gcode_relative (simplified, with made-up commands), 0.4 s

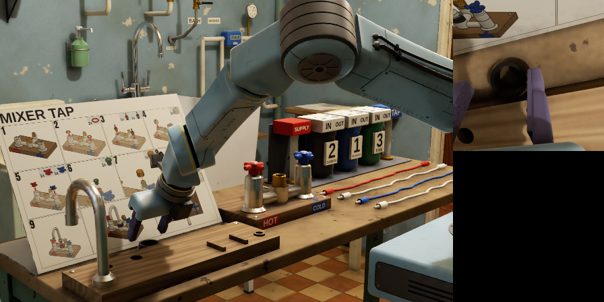R 553 332 22, 50 -4 -87, -8 -100 0, 56. Base. Camera -324 1041 399, 69 -69 -20, -71 -71 0

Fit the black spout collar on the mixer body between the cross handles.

G91 G1 X-0.8 Y-0.6 Z-6.7
